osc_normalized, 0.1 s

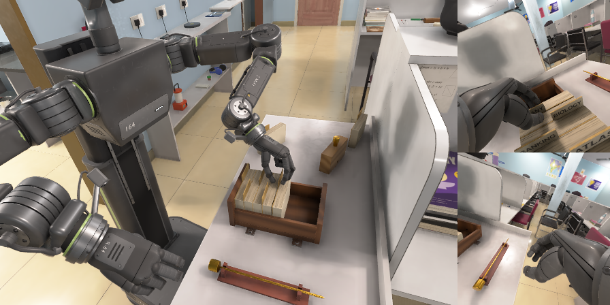R 501 -328 211, 10 41 -91, 99 0 11, 16, tips 13 25 104, 20 54 105, 5 54 105, -8 34 56, -18 33 50. L 531 29 108, 26 -31 -92, -96 -21 -20, 15, tips 13 -26 104, 20 -53 106, 6 -53 105, -8 -34 52, -18 -33 47. Base. Camera 736 -470 598, -46 66 -59, 85 52 -8

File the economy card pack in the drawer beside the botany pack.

[0.000, 0.000, 0.000, 0.000, 0.000, 0.000, 0.60, 0.000, 0.000, 0.000, 0.000, 0.000, 0.000, 0.000, 0.000, 0.000, 0.000, 0.000, 0.000, 0.000, 0.000, 0.000, -0.008, 0.017, 0.099, 0.001, 0.002, -0.007, 0.60, 0.000, 0.000, 0.000, 0.000, 0.000, 0.000, 0.000, 0.000, 0.000, 0.000, 0.000, 0.000, -0.001, -0.001, 0.006, 0.000, 0.000, 0.000]
